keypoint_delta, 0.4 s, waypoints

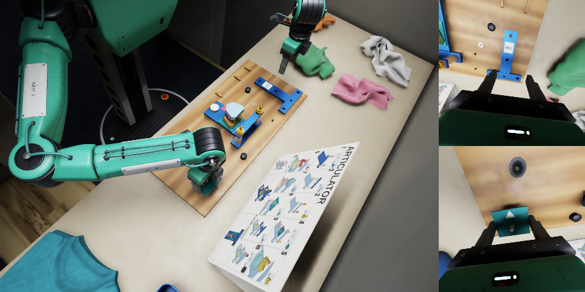R 15 755 308, 0 100 -1, 63 1 78, 73. L 291 660 716, 1 100 0, 62 0 78, 65. Base. Camera 1612, 6 87 49, 100 -7 0

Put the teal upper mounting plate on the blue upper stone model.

R540420621505500507493500492 L501501501 B500500500
